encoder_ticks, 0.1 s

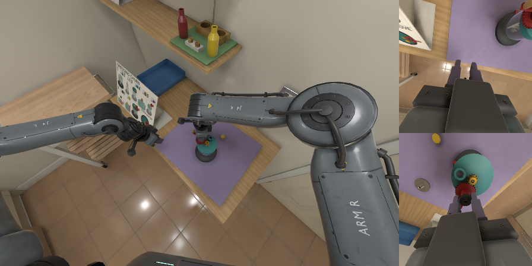R joints 107 -6 -129 80 -52 23 -101, 498 36 1063, 0 0 -100, -99 -16 0, 28. L joints 95 60 -111 120 -57 -13 112, 455 247 1065, 26 -17 -95, -55 -83 0, 24. Torso joints 651. Base. Camera 221 8 1682, 43 6 -90, 13 -99 0
3262,1975,586,2960,1453,2305,900,28,3128,2734,783,3410,1398,1899,3318,24,651,0,0,2048

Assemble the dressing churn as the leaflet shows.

3262,1974,585,2957,1452,2309,898,18,3128,2734,783,3410,1398,1899,3318,24,651,0,0,2048
